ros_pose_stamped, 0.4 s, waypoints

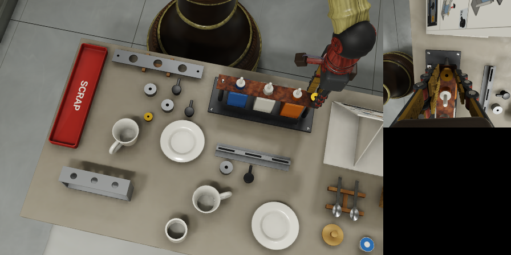R 384 579 154, 0 0 -100, 89 46 0, 29. Camera 965 582 1221, -29 -19 -94, -57 82 0
pose: {position: {x: 0.3839, y: 0.5788, z: 0.1542}, orientation: {x: -0.522, y: -0.853, z: 0.000, w: 0.000}}
gripper: {position: 0.0293}

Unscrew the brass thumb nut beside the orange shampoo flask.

pose: {position: {x: 0.3836, y: 0.5774, z: 0.1535}, orientation: {x: -0.852, y: -0.524, z: 0.001, w: 0.000}}
